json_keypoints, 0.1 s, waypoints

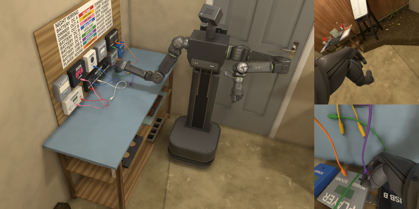R 35 -741 840, -69 -72 0, 0 0 -100, 6, tips 14 25 91, 15 50 93, 6 39 52, -8 37 46, -19 36 42. L 471 240 1062, 5 -13 -99, -94 -35 0, 12, tips 14 -22 91, 14 -57 91, 5 -36 62, -8 -34 56, -18 -33 50. Base. Camera 1884 216 2120, -73 -23 -64, -32 95 3
{"right": {"points": [118.6, -654.7, 840.5, 35.4, -741.1, 853.6, 35.4, -741.1, 827.2], "thumb": [13.9, 25.2, 91.1], "index": [14.8, 50.0, 92.9], "middle": [5.7, 38.5, 52.5], "ring": [-8.3, 36.7, 46.0], "little": [-19.1, 35.6, 41.9]}, "left": {"points": [465.8, 255.0, 1181.1, 456.6, 234.1, 1062.3, 486.3, 245.0, 1062.3], "thumb": [14.5, -22.3, 90.8], "index": [14.4, -56.8, 91.4], "middle": [5.4, -36.3, 62.4], "ring": [-8.1, -33.8, 55.8], "little": [-18.1, -32.6, 50.3]}, "base": [0.0, 0.0, 0.000]}

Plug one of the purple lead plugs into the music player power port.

{"right": {"points": [116.7, -655.3, 840.4, 33.5, -741.8, 850.4, 33.5, -741.8, 830.4], "thumb": [15.8, 39.6, 84.3], "index": [18.3, 36.2, 84.5], "ring": [-8.4, 36.7, 45.2], "little": [-18.9, 35.6, 41.8]}, "left": {"points": [465.9, 255.5, 1180.9, 456.6, 234.6, 1062.1, 486.3, 245.5, 1062.1], "index": [14.3, -56.9, 91.4], "middle": [4.6, -36.2, 62.1], "ring": [-8.2, -34.5, 55.6], "little": [-17.1, -32.5, 49.9]}}
